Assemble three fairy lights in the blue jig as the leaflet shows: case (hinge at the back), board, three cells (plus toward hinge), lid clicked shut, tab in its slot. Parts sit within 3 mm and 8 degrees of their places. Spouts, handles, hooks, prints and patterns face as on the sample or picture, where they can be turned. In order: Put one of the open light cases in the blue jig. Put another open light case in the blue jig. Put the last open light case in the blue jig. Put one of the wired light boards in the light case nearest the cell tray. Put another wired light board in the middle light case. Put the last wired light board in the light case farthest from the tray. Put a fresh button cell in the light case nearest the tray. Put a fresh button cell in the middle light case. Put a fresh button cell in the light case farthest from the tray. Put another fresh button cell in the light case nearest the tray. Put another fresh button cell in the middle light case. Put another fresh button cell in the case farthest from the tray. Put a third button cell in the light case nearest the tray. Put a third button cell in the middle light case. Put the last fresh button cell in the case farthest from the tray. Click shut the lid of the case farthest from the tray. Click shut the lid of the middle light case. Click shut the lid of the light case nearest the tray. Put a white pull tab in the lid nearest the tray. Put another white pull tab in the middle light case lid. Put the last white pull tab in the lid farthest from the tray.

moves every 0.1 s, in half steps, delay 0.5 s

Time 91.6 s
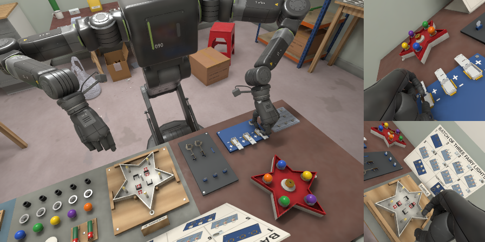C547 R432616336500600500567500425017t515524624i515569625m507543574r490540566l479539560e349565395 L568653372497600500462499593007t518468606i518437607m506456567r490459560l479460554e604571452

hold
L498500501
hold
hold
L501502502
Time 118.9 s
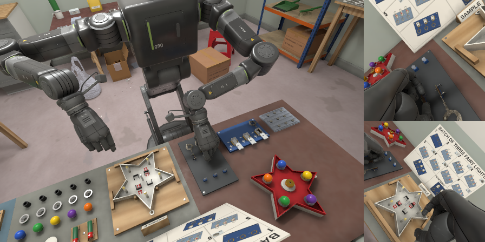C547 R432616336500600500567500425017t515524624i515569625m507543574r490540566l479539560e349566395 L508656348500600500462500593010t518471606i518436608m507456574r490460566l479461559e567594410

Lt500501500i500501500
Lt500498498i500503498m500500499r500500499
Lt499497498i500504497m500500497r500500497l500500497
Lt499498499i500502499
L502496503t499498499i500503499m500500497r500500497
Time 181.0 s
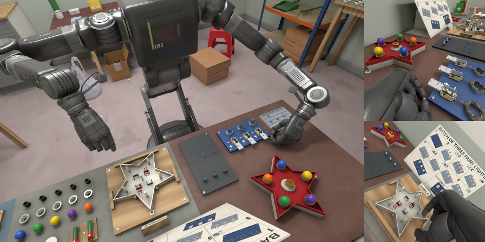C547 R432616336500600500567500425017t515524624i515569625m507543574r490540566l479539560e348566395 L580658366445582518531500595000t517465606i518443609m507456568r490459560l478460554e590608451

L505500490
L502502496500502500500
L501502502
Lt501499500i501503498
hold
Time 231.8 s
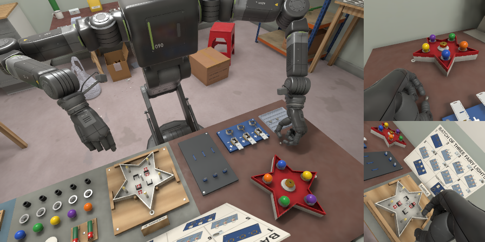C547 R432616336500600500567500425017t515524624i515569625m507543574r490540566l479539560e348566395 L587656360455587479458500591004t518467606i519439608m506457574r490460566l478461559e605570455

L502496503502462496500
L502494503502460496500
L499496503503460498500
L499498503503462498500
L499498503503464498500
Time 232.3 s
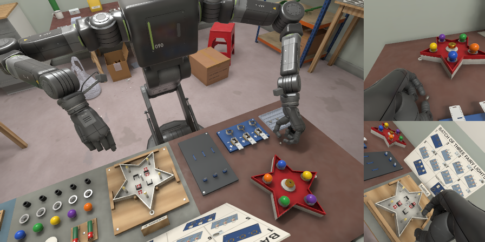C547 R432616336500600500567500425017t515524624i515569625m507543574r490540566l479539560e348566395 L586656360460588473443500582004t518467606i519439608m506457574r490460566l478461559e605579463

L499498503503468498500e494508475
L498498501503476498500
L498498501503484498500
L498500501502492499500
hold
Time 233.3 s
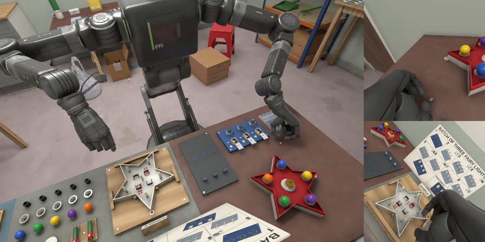C547 R432616336500600500567500425017t515524624i515569625m507543574r490540566l479539560e348566395 L587655361483591461408500539004t518467606i519439608m506457574r490460566l478461559e602587458

L495504489500494500500t500500501i500501500m500500501r501500500
L493506485500494500500t500501500i500501500r501500500
L493508485500494500500t500499499i500502499m500500499r500500498l500499499
L496508490t500501500i500501500m500500499r499500500
L498508497t500499500m500499500l500500501
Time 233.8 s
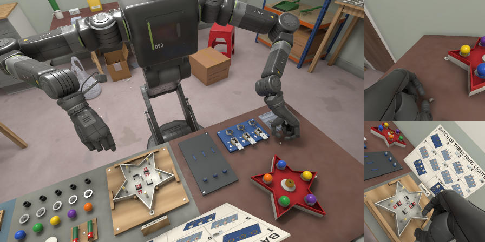C547 R432616336500600500567500425017t515524624i515569625m507543574r490540566l479539560e348566395 L587655361484591461408500539003t518466606i519440608m506457574r490460566l478461559e602587458

L500506500t500498500i500502500m500500499r500500499l501500499
L501504502t500500501i499500500m500500501r500500501l501500501
Lt500498499i500502499m501500500r500500499l501500500
Lt500500501i500499500m500500502r500500501l500500501
hold
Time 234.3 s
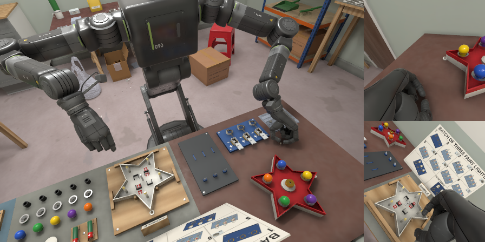C547 R432616336500600500567500425017t515524624i515569625m507543574r490540566l479539560e348566395 L586657357485591461406500535001t518466606i519442607m506457573r490460565l478460558e601590454

hold
Lt500497500i500504500
Lt500496500
Li501505501
Lt500496500i501505500
Lt500501499i500501499
Lt500499498i500502498m500500498r500500499l500500499
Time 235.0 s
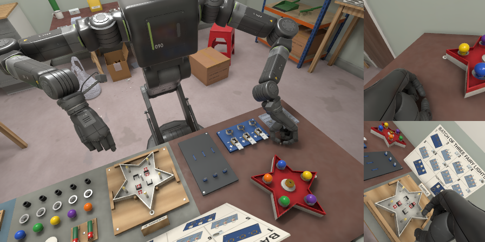C547 R432616336500600500567500425017t515524624i515569625m507543574r490540566l479539560e348566395 L586658357485591461406500535000t518464607i518441607m506457575r490460566l479461559e600590454

L501494502m500500497r500500497l500500497
L501488502t500496498i500503499m500500497
L500480500m500500497r500500497
L498472501500502500500m500500497r500499498l501499498
L496468505499506498500t501497499
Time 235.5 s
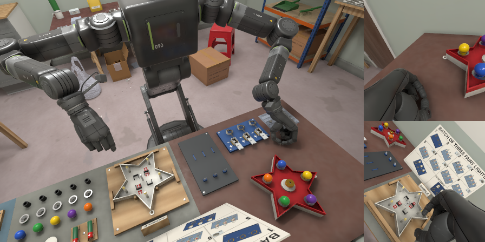C547 R432616336500600500567500425017t515524624i515569625m507543574r490540566l479539560e348566395 L586658357485591461406500535000t518462607i519446608m506457575r490460566l479461559e600590454

L492470510499512498500
L485476514498520497500
L481484522497526495500
L476490525495532496500e511482536
L474494526495536496500e510482539
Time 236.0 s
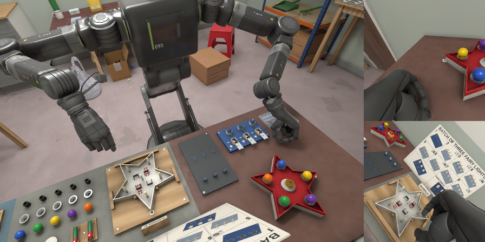C547 R432616336500600500567500425017t515524624i515569625m507543574r490540566l479539560e348566395 L586653358485591461407500536000t517462606i519446608m506457570r490460562l479460556e601589454

L474496526494536494500e510486541
L473498529494536494500e507488538
L472496527492536495500e506486536
L474496526493536497500
L476498525493534497500
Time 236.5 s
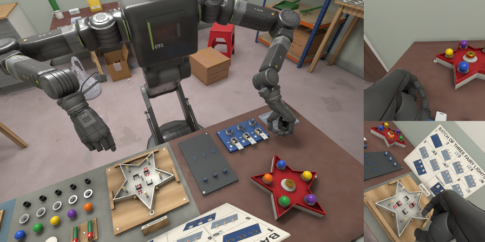C547 R432616336500600500567500425017t515524624i515569625m507543574r490540566l479539560e348566395 L581649362480590462417505556000t518462607i519446608m506457569r490459561l479460555e604585461

L480502520494528499500
L485504514497520499500
L491504508497512499500
L498502504497506499500
hold
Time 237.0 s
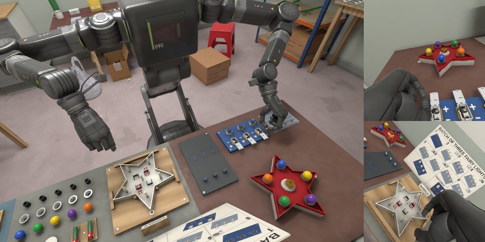C547 R432616336500600500567500425017t515524624i515569625m507543574r490540566l479539560e348566395 L573648369472589465440512579000t518462607i519446608m506457569r490459561l479460555e605581471

hold
hold
hold
hold
hold
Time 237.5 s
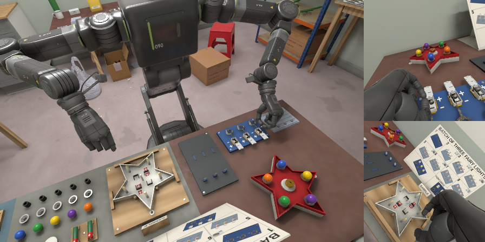C547 R432616336500600500567500425017t515524624i515569625m507543574r490540566l479539560e348566395 L570649372468589466452516586000t518462607i519446608m506457569r490459561l479460555e606581475

hold
L499500498
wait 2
L494502499
L486504497
L483508496
L486510497
L492512498
L498510501
L503508501
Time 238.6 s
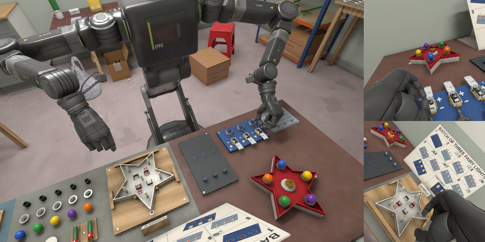C547 R432616336500600500567500425017t515524624i515569625m507543574r490540566l479539560e348566395 L569650372468589466452516586000t518462607i519446608m506457569r490459561l479460555e605581475

L502506499
L501504497
L501502497
hold
L502500499
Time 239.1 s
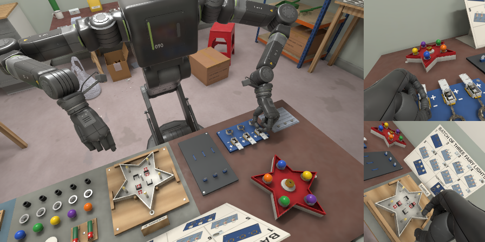C547 R432616336500600500567500425017t515524624i515569625m507543574r490540566l479539560e348566395 L567652371468589466452516586000t518462607i519446608m506457569r490459561l479460555e605584473

hold
L500500500
hold
hold
Lt500498499m500500499r500500499
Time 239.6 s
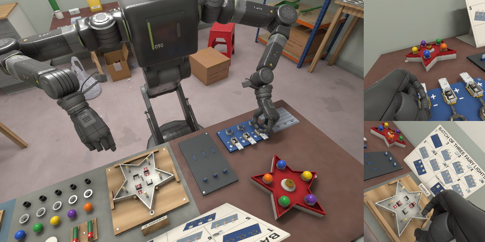C547 R432616336500600500567500425017t515524624i515569625m507543574r490540566l479539560e348566395 L567654371468589466452516586000t518462607i519446608m506457569r490459561l479460555e605584472

Lt500499500i500501500r500500499
Lt500501500i500499500m500500501r500500501
Lt500502500i500498500m500500501r500500501
hold
hold
hold
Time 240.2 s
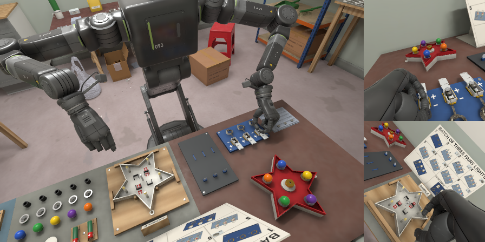C547 R432616336500600500567500425017t515524624i515569625m507543574r490540566l479539560e348566395 L567654371468589466452516586000t518462607i519446608m506457569r490459561l479460555e605584472

L500496500
L500492500
L506486501i500499500m500500501r500500501l500500501
L512482504t500499500m500500502r500500502l500500502
L515482505m500500502
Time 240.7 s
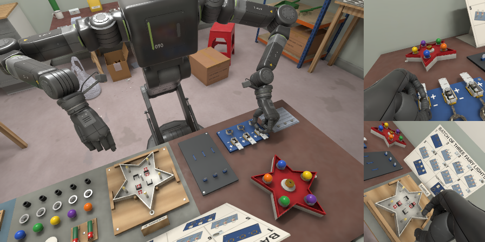C547 R432616336500600500567500425017t515524624i515569625m507543574r490540566l479539560e348566395 L567654371468589466452516586000t518463606i519444608m506457569r490459562l479460555e605584472

L517484504m500500502r500500502l500500502
L509492504m500500502r500500502
Lm500500502
L501498502m500500502r500500502l500501501
hold
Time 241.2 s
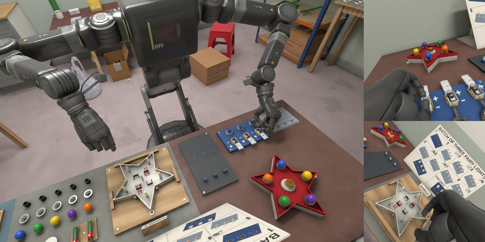C547 R432616336500600500567500425017t515524624i515569625m507543574r490540566l479539560e348566395 L568651371468589466452516586000t518464607i519443608m506457571r490459563l479460556e605583473

hold
L500500500l500500501
Lt500503500i500498499
L502494499500502500500t500504500i499496499
L503490501502504499500t500504500
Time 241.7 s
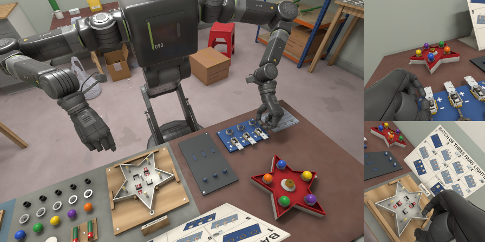C547 R432616336500600500567500425017t515524624i515569625m507543574r490540566l479539560e348566395 L570649372468589466452516586000t518463607i519443608m506457574r490459566l479460558e605581475

L507488503503510498500
L509488506502518496500
L516492507503526493500
L518500510505532492500
L518502510505534492500e505450482
L518504510505534492500e505442473
L514502508503528493500
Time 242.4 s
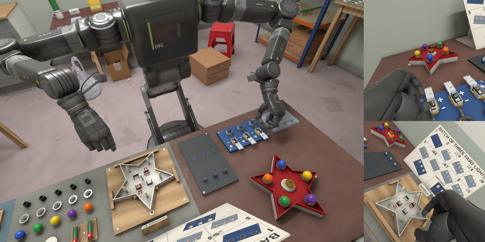C547 R432616336500600500567500425017t515524624i515569625m507543574r490540566l479539560e348566395 L571647372467589469457515589004t518467606i518439608m506457574r490459566l478460560e606579475

L510502505501520494500
Re498500501 L511502502503512493500e499482487
L510502505503512493500e501524516
L506504510502514496500e501538528
L508500509501516497500
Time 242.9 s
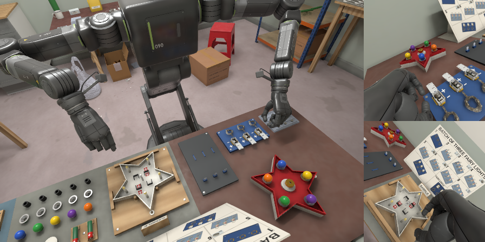C547 R432616336500600500567500425017t515524624i515569625m507543574r490540566l479539560e348566395 L575648375466592482485514598004t518467607i518439608m506457574r490459566l478460560e607569473

L513500509501522494500
L515504509502532492500
L516504511501538490500
L517504513499538491500
L519504512498538489500
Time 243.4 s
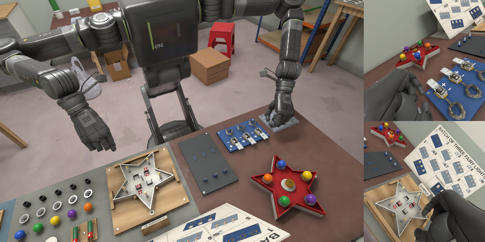C547 R432616336500600500567500425017t515524624i515569625m507543574r490540566l479539560e349565395 L578649377469594487498513599004t518467607i518439608m506457574r490459566l478460560e607567472

L519504512498538489500
L517504513498538489500
L519504514496538490500
L520504513495538489500
L520504513495538489500
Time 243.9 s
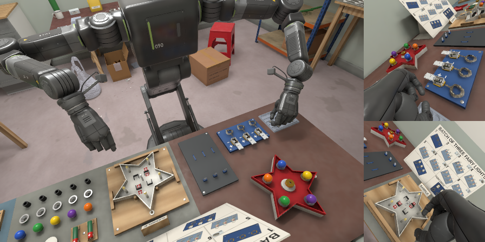C547 R432616336500600500567500425017t515524624i515569625m507543574r490540566l479539560e348565395 L582650380473596497528511595004t518467607i518439608m506457574r490459566l478460560e607573473

L517504513496538490500e499500479
L517504513495536492500
L519504514495536492500
L520506516495538492500
L519506514493536493500
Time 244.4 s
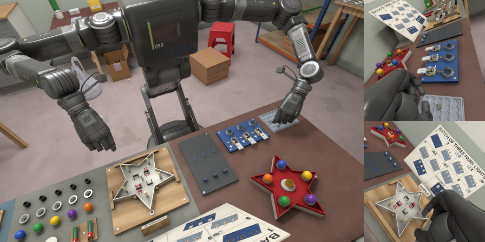C547 R432616336500600500567500425017t515524624i515569625m507543574r490540566l479539560e348565395 L588651384483599501560509579004t518467607i518439608m506457574r490459566l478460560e606576471

L516506511493532493500
L514510510494526494500
L510512508496518498500
L505512504499510498500
L501510502
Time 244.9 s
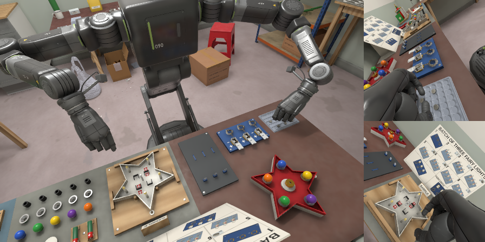C547 R432616336500600500567500425017t515524624i515569625m507543574r490540566l479539560e348565395 L593653387491600501584507553004t518467607i518439608m506457574r490459566l478460560e606577466

L500506500
hold
hold
L499498503
L496500505
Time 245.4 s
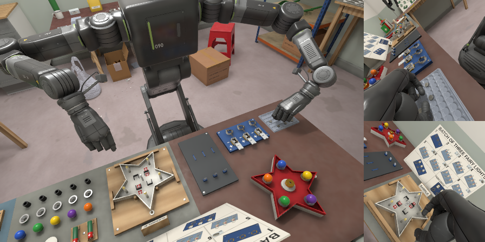C547 R432616336500600500567500425017t515524624i515569625m507543574r490540566l479539560e348565395 L596656389494600498593506537004t518467607i518439608m506457574r490459566l478460560e605579463

L493504507
L493506507
L494506506
L496506505
L498508501
L500508500
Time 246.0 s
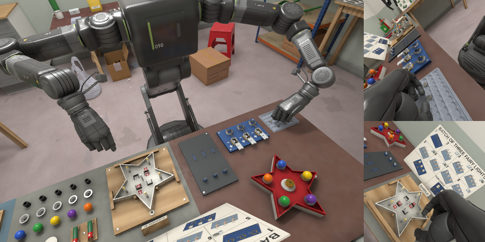C547 R432616336500600500567500425017t515524624i515569625m507543574r490540566l479539560e348565395 L595657390495600498593506537004t518467607i518439608m506457574r490459566l478460560e605579463

hold
L500502500
hold
hold
L498498501
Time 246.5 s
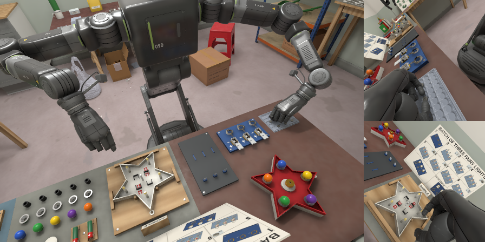C547 R432616336500600500567500425017t515524624i515569625m507543574r490540566l479539560e348565395 L594659391495600498593506537004t518467607i518439608m506457574r490459566l478460560e605580464

hold
hold
hold
Lt500496500i500504500
Lt500495500
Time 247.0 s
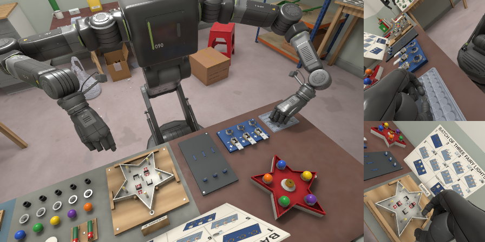C547 R432616336500600500567500425017t515524624i515569625m507543574r490540566l479539560e348565395 L594660391495600498593506537004t518467607i518439608m506457574r490459566l478460560e605580464

Li501505500
Lt500502500i500501500
Lt500500498i500502498m500500499r500500498l501500499
Li500502498m500500497r500500497l501500497
Lt500498499i500503499
L500498500m500500497r500500497
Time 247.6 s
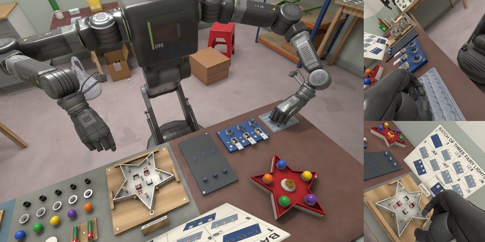C547 R432616336500600500567500425017t515524624i515569625m507543574r490540566l479539560e348565395 L594660391495600498593506537000t518464607i518441608m506457574r490459566l478460560e605580464

L500494500m500500497r500500497l500500498
L500486500500498500500m500500497
L498480497501496502500t500497499r499499498l500499498
L495478489507490503500m500499498e501486494
L491480482512484504500e499486484
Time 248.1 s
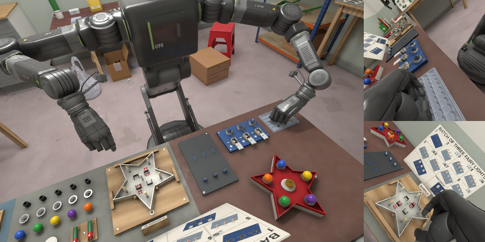C547 R432616336500600500567500425017t515524624i515569625m507543574r490540566l479539560e348565395 L594660391495600498593506537000t517465606i518443607m506457571r491460564l479460557e605580464

L487486472516476507500
L487494468517472508500
L486498466520470509500
L486496466519468512500
L486496466517468513500
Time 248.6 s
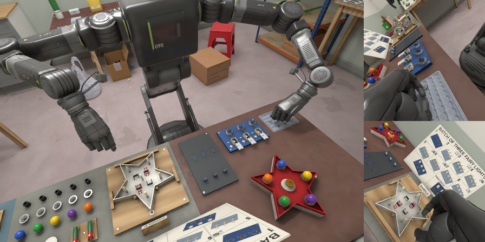C547 R432616336500600500567500425017t515524624i515569625m507543574r490540566l479539560e349566395 L594656389493600501590506543000t517465606i518443608m507456568r490459560l479459555e605579464

L487498468517468513500
L485498469517470515500
L485498469515470516500
L488498470514470515500
L488496470513468518500e494502480
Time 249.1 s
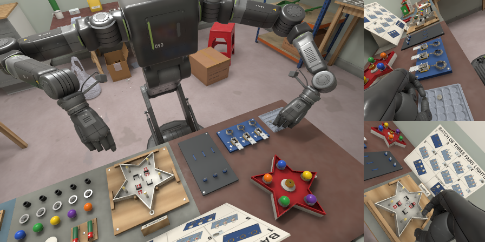C547 R432616336500600500567500425017t515524624i515569625m507543574r490540566l479539560e348565395 L590654381482597515575504566001t517465606i518443608m507456567r490459560l479459554e604579457

L488496470512468519500e495508484
L488498470511470517500e493520493
L490504476510474515500
L491506482506480513500
L494508490503488508500e494520499
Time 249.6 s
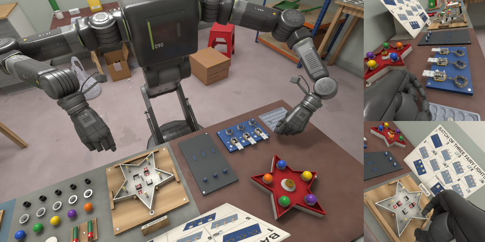C547 R432616336500600500567500425017t515524624i515569625m507543574r490540566l479539560e348565395 L586654373465591521556502583001t517465606i518443608m507456567r490459560l479459554e602581450

L498508497e495518503
L500504500500498500500
hold
hold
hold
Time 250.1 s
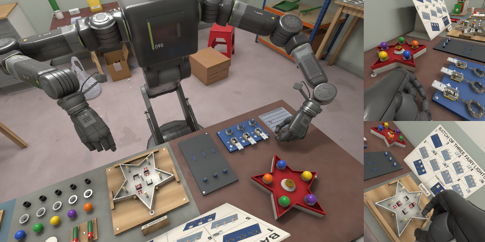C547 R432616336500600500567500425017t515524624i515569625m507543574r490540566l479539560e348566395 L582654366447583518533500594001t517465606i518443608m507456567r490459560l479459554e600585447

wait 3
L499498503
hold
hold
L498504504
L495508503
L492510503
L490508504
L490504504
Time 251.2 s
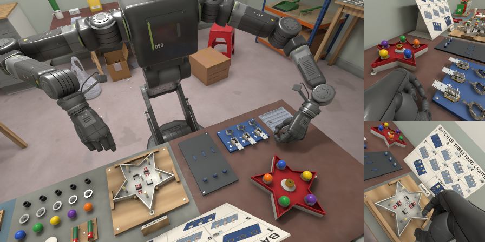C547 R432616336500600500567500425017t515524624i515569625m507543574r490540566l479539560e348566395 L582656366445582517531500595001t517465606i518443608m507456567r490459560l479459554e599587448

L493500504
L495498503
L495498503
hold
L496500500
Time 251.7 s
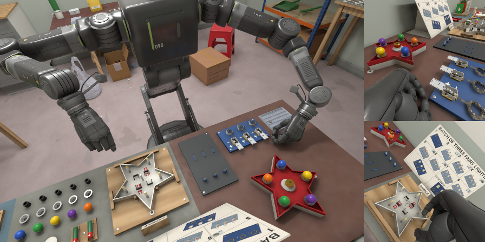C547 R432616336500600500567500425017t515524624i515569625m507543574r490540566l479539560e348566395 L580658366445582518531500595001t517465606i518443608m507456567r490459560l479459554e599589448

L496500500
L495500503t501498499
Lm500500501
L497498502
hold
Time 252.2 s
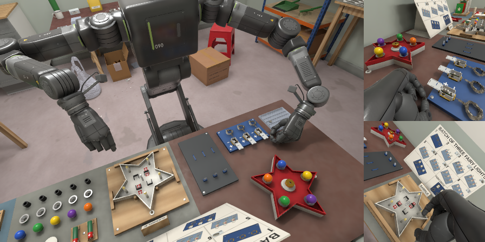C547 R432616336500600500567500425017t515524624i515569625m507543574r490540566l479539560e349566395 L579658367445582517531500595001t517465606i518443608m507456567r490459560l479459554e600588449

L500498500
L504498500
L508496497
L514496491501502502500i501503498
L516498485501504502500
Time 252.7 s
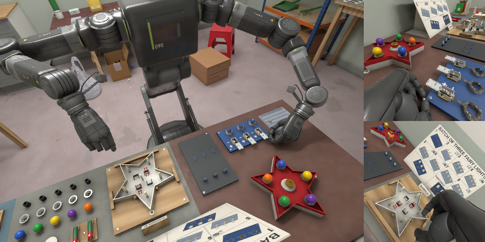C547 R432616336500600500567500425017t515524624i515569625m507543574r490540566l479539560e348566395 L578658367445582517531500595001t518465606i518443608m507456568r490459560l479459554e600589449

L518498479500506500500
L517498475500508500500m500500499
L518500472501508502500
L516500473501508502500
L512500481500506500500
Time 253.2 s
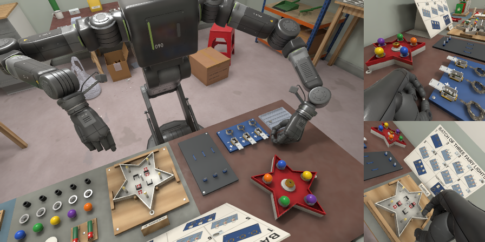C547 R432616336500600500567500425017t515524624i515569625m507543574r490540566l479539560e348566395 L579658366445582518531500595001t518465606i518443608m507456568r490459560l479459554e599589448

L506502491500504500500
L503504501
L501502502
hold
hold
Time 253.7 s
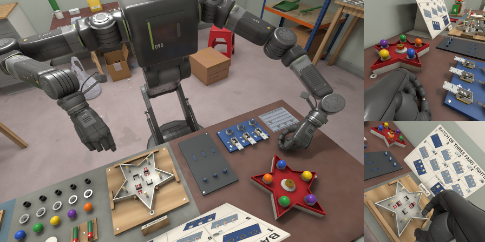C547 R432616336500600500567500425017t515524624i515569625m507543574r490540566l479539560e348566395 L584658359445581522538500593001t518465606i519443607m507456567r490459560l479459554e592592435

hold
Lt500499499i500501499
Lt500501500i500501500
Li500499500
Lt500502500i500498500
hold
Lt500501500i500497500m500500502r500500502l500500502
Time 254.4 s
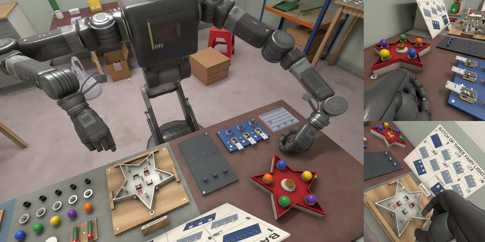C547 R432616336500600500567500425017t515524624i515569625m507543574r490540566l479539560e348566395 L585659358446581523539500592001t518465606i519443607m507456567r490459560l479459554e588593430

Li499498500m500501505
L499496503m500500505
L501492502500498500500m500500505r500500502l500500502
L501490502499494498500m500500502r500500502
L501490502499488498500m500500502r500500502
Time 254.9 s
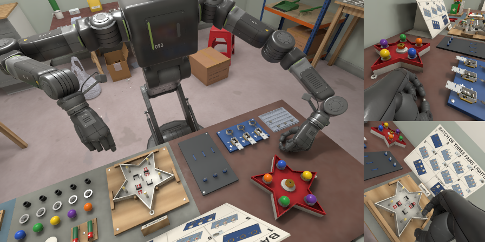C547 R432616336500600500567500425017t515524624i515569625m507543574r490540566l479539560e348566395 L585659358446581523539500592003t518467606i519442607m507456567r490459560l479459554e588593430

L500490504499482498500r500500502
L502492506499472498500l500501501
L503494508498466497500r500501501
L503494508498462497500r500501501
L503494508500462496500l501500501
